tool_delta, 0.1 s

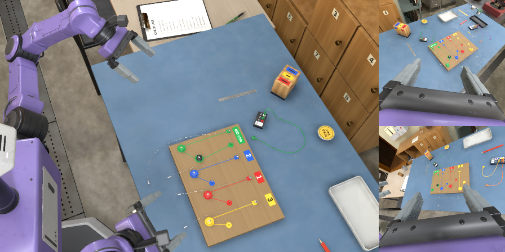R -29 900 270, 51 60 61, 53 34 -78, 94. L -114 973 740, 73 61 -31, -41 2 -91, 94. Camera 2142, 2 87 49, 100 -2 0

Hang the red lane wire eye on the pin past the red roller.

R492524477494503505500 L524514531493500505500
